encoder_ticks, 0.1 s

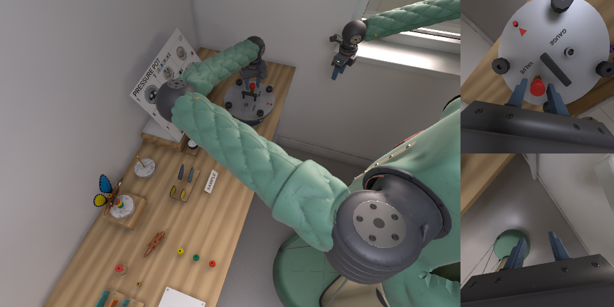R joints 91 76 -115 121 -103 69 40, 587 -445 177, 0 1 -100, 13 -99 -1, 45. L joints 84 11 -107 81 86 -71 -133, 803 -128 142, 0 0 -100, 40 92 0, 40. Torso joints 838. Base. Camera 126 475 1073, 42 -28 -86, -61 -79 -4
3081,2912,744,3425,876,2835,2505,45,3002,2174,834,2966,3031,1241,538,40,838,0,0,2048

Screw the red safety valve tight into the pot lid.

3081,2912,744,3425,876,2835,2504,45,3001,2174,836,2965,3030,1239,850,40,837,0,0,2048
